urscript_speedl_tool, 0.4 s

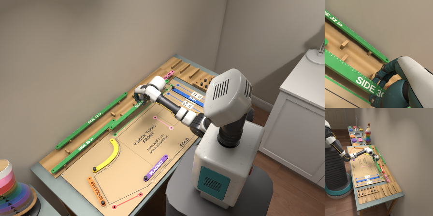R -121 1168 1088, -3 100 2, -78 -4 62, 19, tips 16 28 124, 24 62 125, 6 62 125, -10 43 56, -22 41 51. Base. Camera 1248, 0 75 66, 100 0 0

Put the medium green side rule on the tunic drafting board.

speedl(in_tool([-0.012, -0.009, 0.072, 0.00, 0.00, 0.00]), a=5)
rq_move(243)
set_thumb([0.000, 0.000, 0.000])
set_index([0.000, 0.000, 0.000])
set_middle([0.001, 0.003, 0.003])
set_ring([0.000, 0.000, 0.000])
set_little([0.000, 0.000, 0.000])
set_base([0.000, 0.000, 0.000])
